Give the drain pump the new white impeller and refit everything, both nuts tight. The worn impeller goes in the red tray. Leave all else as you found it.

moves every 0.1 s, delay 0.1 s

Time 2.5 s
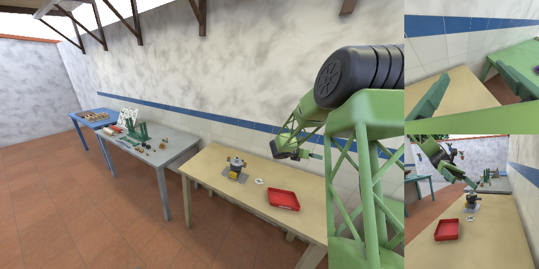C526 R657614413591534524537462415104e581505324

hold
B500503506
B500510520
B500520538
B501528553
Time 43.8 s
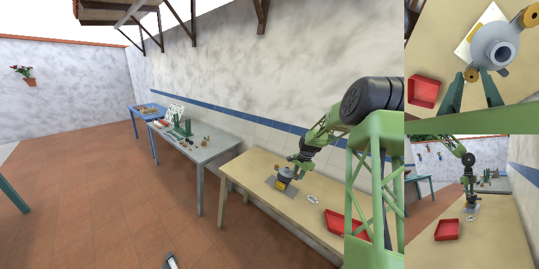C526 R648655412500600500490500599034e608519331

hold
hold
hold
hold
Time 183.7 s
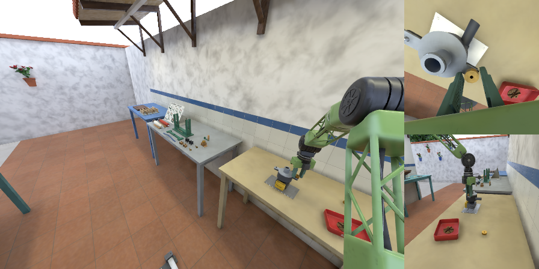C526 R648656412500600500600500500034e608519332

R500500500500458500500
R500500500500459500500
R500500500500459500500
R500500500500459500500
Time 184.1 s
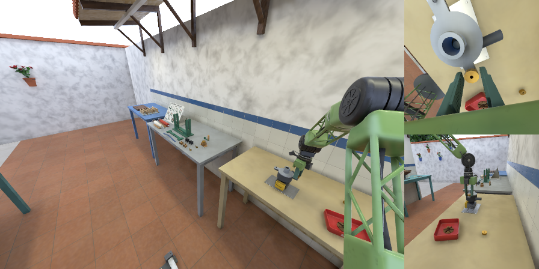C526 R648656412500600500582500558034e608519332

R500500500500459500500
R500500500500458500500
R500500500500458500500
R500500500500459500500
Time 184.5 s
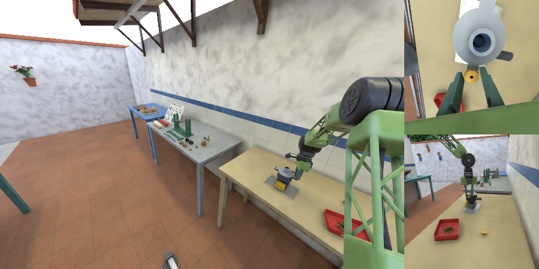C526 R648656412500600500534500594034e608519331

R500500500500459500500
R500500500500459500500
R500500500500459500500
R500500500500458500500
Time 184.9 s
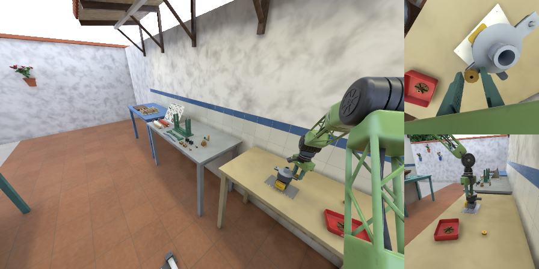C526 R648656412500600500474500596034e609519331

R500500500500458500500
R500500500500459500500
R500500500500459500500
R500500500500458500500
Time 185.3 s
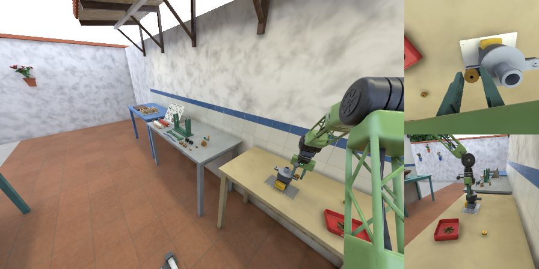C526 R648656412500600500423500564034e609519331

R500500500500458500500
R500500500500459500500
R500500500500459500500
R500500500500459500500
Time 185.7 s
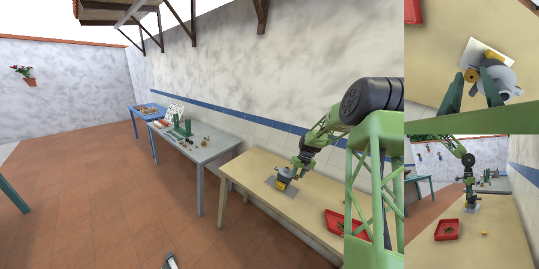C526 R648656412500600500400500508034e609519332

R500500500500460500500
R500500500500470500500
R500500500500481500500
hold
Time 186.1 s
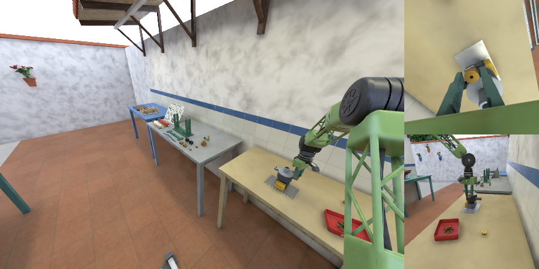C526 R648656412500600500411500455034e609519332

R500500500500498500500
hold
R500500500500500500481
hold
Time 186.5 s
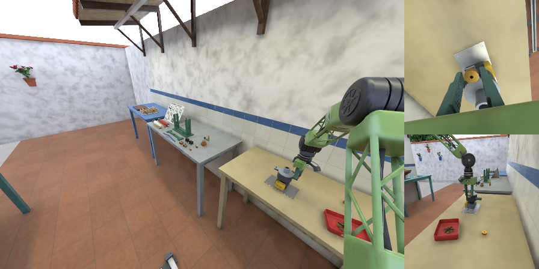C526 R648656412500600500415500448034e609519332

hold
hold
hold
hold
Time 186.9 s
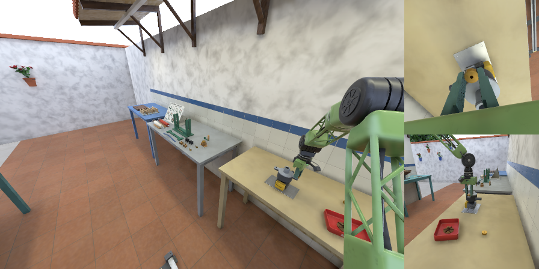C526 R648656412500600500415500448025e609519332

R500500500500509500500
R500500500500525500500
R500500500500537500500
R500500500500541500500
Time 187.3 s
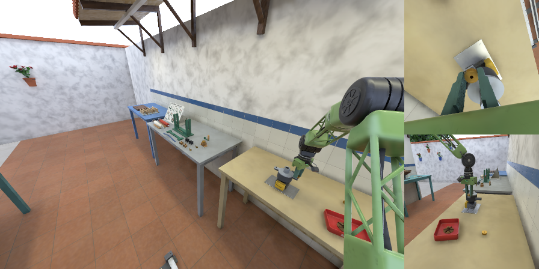C526 R648656412500600500405500470025e609519332

R500500500500541500500
R500500500500541500500
R500500500500541500500
R500500500500541500500
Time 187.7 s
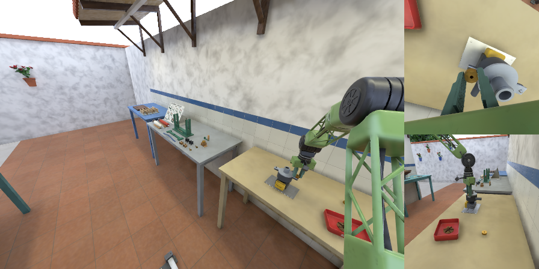C526 R648656412500600500404500530025e609519332

R500500500500541500500
R500500500500541500500
R500500500499542500500
R500500500499542500500
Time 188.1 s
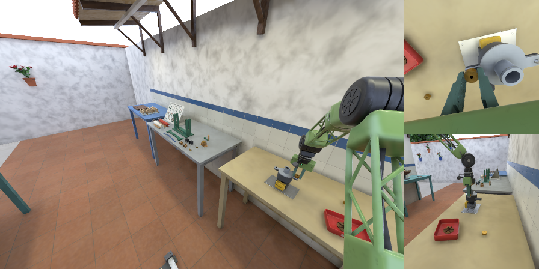C526 R648656412500600500438500579025e609519331

R500500500500541500500
R500500500500540500500
R500500500500533500500
R500500500500522500500
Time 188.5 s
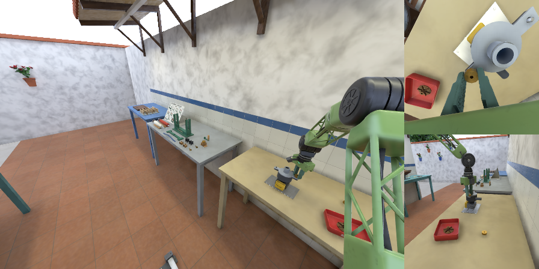C526 R648656412500600500493500600025e609519332

R500500500500512500500
hold
hold
R500500500500506500500
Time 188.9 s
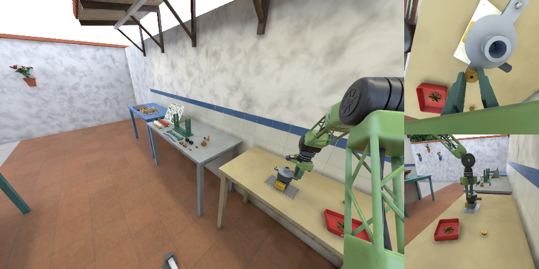C526 R648656412500600500508500600025e609519332

R500500500500513500500
R500500500500516500500
R500500500500516500500
R500500500500516500500
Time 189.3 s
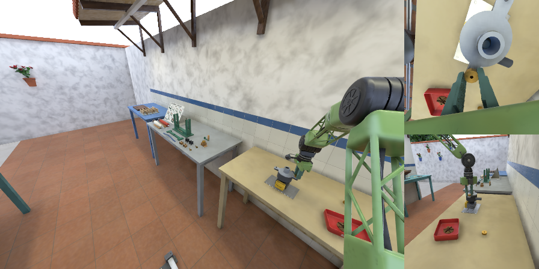C526 R648656412500600500526500597025e609519332

R500500500500516500500
R500500500500516500500
R500500500500516500500
R500500500500516500500
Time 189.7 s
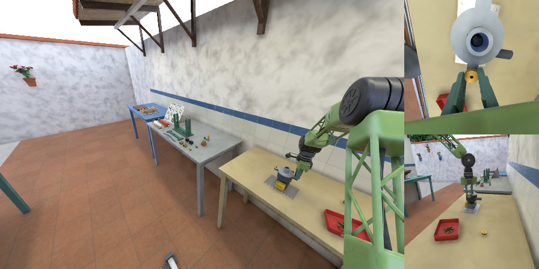C526 R648656412500600500548500588025e609519332

R500500500500516500500
R500500500500517500500
R500500500500517500500
R500500500500517500500
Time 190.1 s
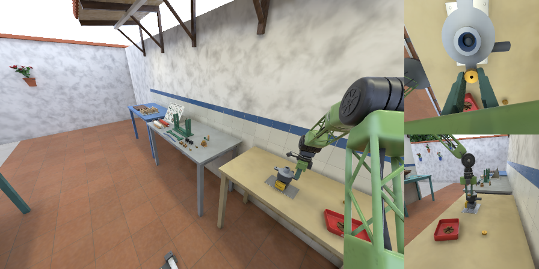C526 R648656412500600500567500574025e609519332

R500500500500516500500
R500500500500513500500
R500500500500510500500
R500500500500498500500
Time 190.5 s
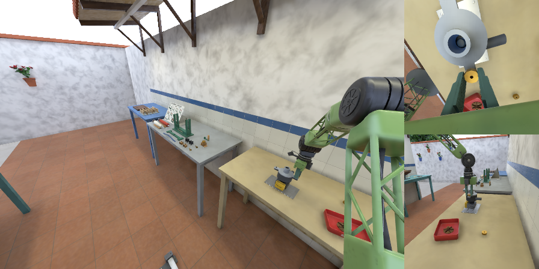C526 R648656412500600500579500561025e609519332

hold
hold
hold
hold
R500500500500507500500
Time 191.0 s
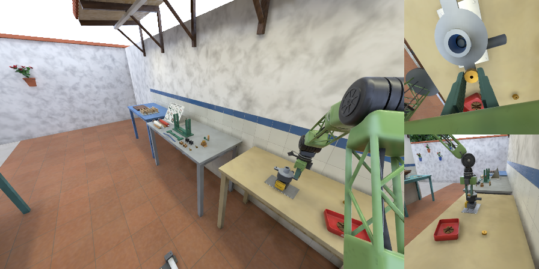C526 R648656412500600500578500562025e609519332

R500500500500514500500
R500500500500519500500
R500500500500519500500
R500500500500513500500
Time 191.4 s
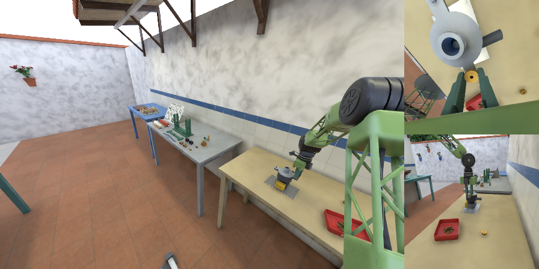C526 R648656412500600500588500548025e608519332

R500500500500507500500
hold
hold
R500500500500502500512
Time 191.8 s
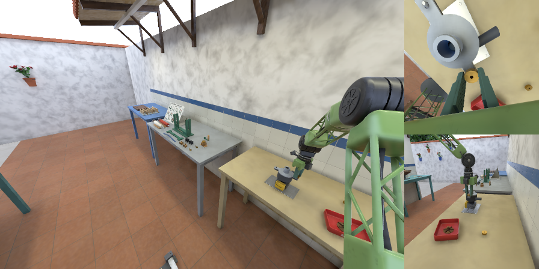C526 R648656412500600500591500541026e608519332

hold
hold
hold
R500499500
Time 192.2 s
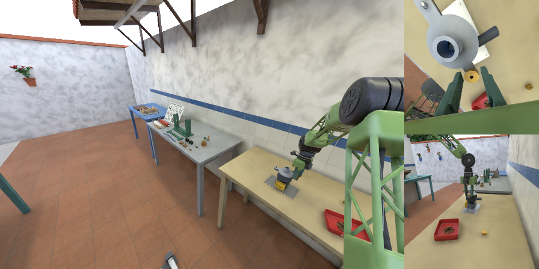C526 R648656412500600500592500540038e608519332

R500491500
R501483500500498500506
R506479498500490500500
R514482495500480500500
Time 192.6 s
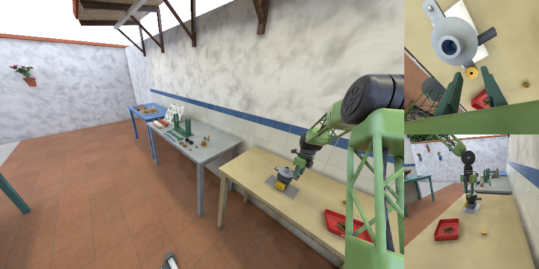C526 R649651412500600500591500543043e608518330

R526491491500472500500
R536500488500467500500
R541509487500465500500
R541513486500464500500
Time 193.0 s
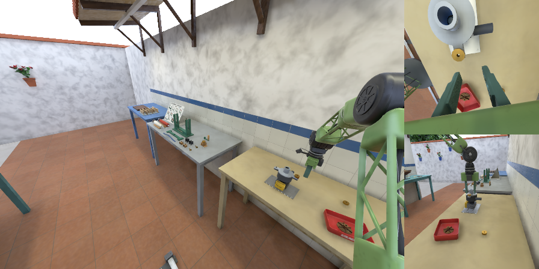C526 R661649407500600500565500576044e613517326

R540516487500463500500
R539518488500463500500
R538519487500464500500
R538519487500464499500
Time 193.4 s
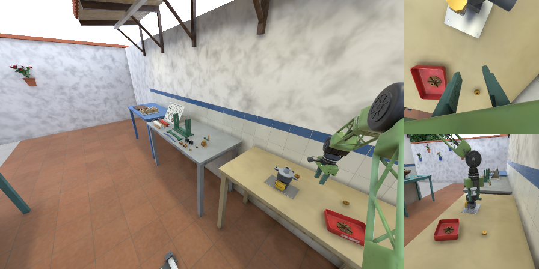C526 R677655402499600500516500599044e624522326

R537520488500463499500
R537521488500463500500
R537521488500463500500
R537521488500464500500
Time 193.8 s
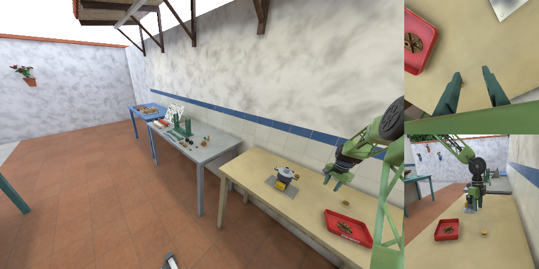C526 R694664396500600500463500593044e635529325

R535521488500464499500
R536522488500463499500
R535522488500463500500
R530520490500469500500
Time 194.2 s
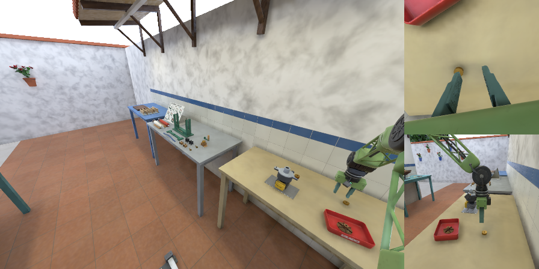C526 R709673391500600500421500561044e646537325

R523514493500477500500
R513508496500486500500
hold
R500500500500499499500
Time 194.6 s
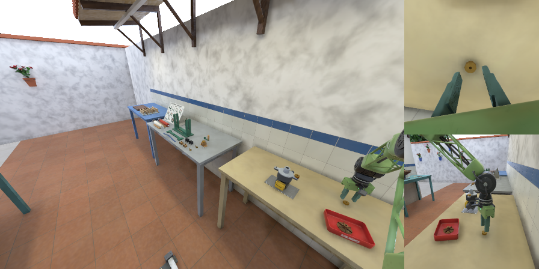C526 R717679388499600500406499535044e654543324

hold
hold
R500511499500500500494
R501521498
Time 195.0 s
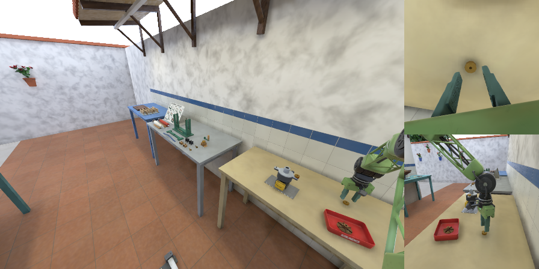C526 R717679388500600500406500535043e654543324

R501523498
R500515499
R500507500
hold
